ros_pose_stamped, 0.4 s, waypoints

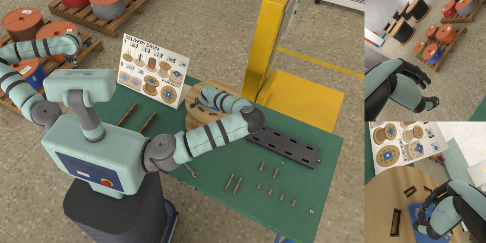R 478 -253 206, 10 -8 -99, 90 43 6, 3, tips 15 28 90, 16 49 92, 5 38 53. L 398 376 348, 0 0 -100, -41 -91 0, 27, tips 13 -20 104, 18 -59 105, 3 -59 105. Base. Camera -380 -450 1289, 54 20 -82, 33 -95 -1
right_pose: {position: {x: 0.4783, y: -0.2529, z: 0.2055}, orientation: {x: 0.533, y: 0.844, z: -0.005, w: 0.063}}
right_gripper: {position: 0.0031}
right_thumb: {thumb_x: 0.0152, thumb_y: 0.0277, thumb_z: 0.0900}
right_index: {index_x: 0.0157, index_y: 0.0492, index_z: 0.0916}
right_middle: {middle_x: 0.0051, middle_y: 0.0376, middle_z: 0.0532}
left_pose: {position: {x: 0.3980, y: 0.3760, z: 0.3484}, orientation: {x: 0.978, y: -0.209, z: 0.002, w: 0.000}}
left_gripper: {position: 0.0265}
left_thumb: {thumb_x: 0.0126, thumb_y: -0.0200, thumb_z: 0.1040}
left_index: {index_x: 0.0178, index_y: -0.0589, index_z: 0.1051}
left_middle: {middle_x: 0.0033, middle_y: -0.0593, middle_z: 0.1051}
base: {forward: 0.0000, left: 0.0000, turn_left: 0.000}

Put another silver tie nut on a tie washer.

right_pose: {position: {x: 0.4810, y: -0.2535, z: 0.2040}, orientation: {x: 0.533, y: 0.844, z: -0.005, w: 0.063}}
right_gripper: {position: 0.0000}
right_thumb: {thumb_x: 0.0153, thumb_y: 0.0328, thumb_z: 0.0877}
right_index: {index_x: 0.0166, index_y: 0.0432, index_z: 0.0885}
right_middle: {middle_x: 0.0052, middle_y: 0.0377, middle_z: 0.0532}
left_pose: {position: {x: 0.3979, y: 0.3757, z: 0.3485}, orientation: {x: 0.978, y: -0.209, z: 0.002, w: 0.001}}
left_gripper: {position: 0.0266}
left_thumb: {thumb_x: 0.0127, thumb_y: -0.0199, thumb_z: 0.1040}
left_middle: {middle_x: 0.0034, middle_y: -0.0588, middle_z: 0.1051}
base: {forward: 0.0001, left: 0.0001, turn_left: 0.000}
